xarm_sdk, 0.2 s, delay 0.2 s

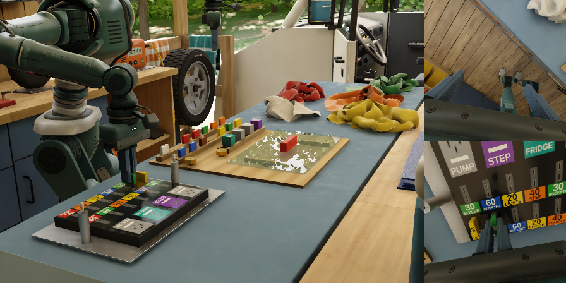R 243 -552 54, 0 0 -100, -45 -89 0, 8. L 411 325 234, 0 0 -100, 0 -100 0, 110. Base. Camera 468 -1590 435, -4 96 -29, 100 3 -3
right.set_servo_cartesian([242.8, -552.1, 54.4, 179.8, -0.1, -26.9])
right.set_gripper_position(59)
left.set_servo_cartesian([411.2, 325.5, 233.8, -180.0, 0.0, 0.0])
left.set_gripper_position(850)
base.move(0.0, 0.0, 0.0)

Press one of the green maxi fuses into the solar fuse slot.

right.set_servo_cartesian([242.7, -551.9, 30.4, 179.8, -0.1, -26.9])
right.set_gripper_position(0)
left.set_servo_cartesian([411.2, 325.4, 233.8, -180.0, 0.0, 0.0])
base.move(-0.2, -0.1, 0.0)
